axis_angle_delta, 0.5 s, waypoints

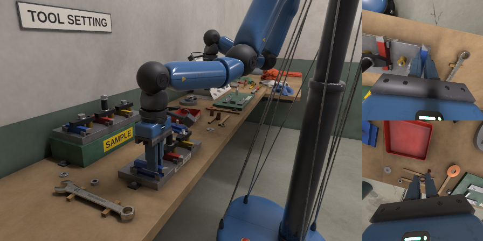R 371 62 153, 3 2 -100, 49 -87 -1, 18. L 282 670 63, 0 0 -100, 0 100 0, 13. Base. Camera -14 1130 375, 41 -85 -33, -90 -44 3

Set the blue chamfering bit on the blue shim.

right position: 0.0 0.0 0.0; gripper: 1.0
left position: 0.1 -0.3 -0.8; gripper: 0.7
base: 0.0 0.0 0.0
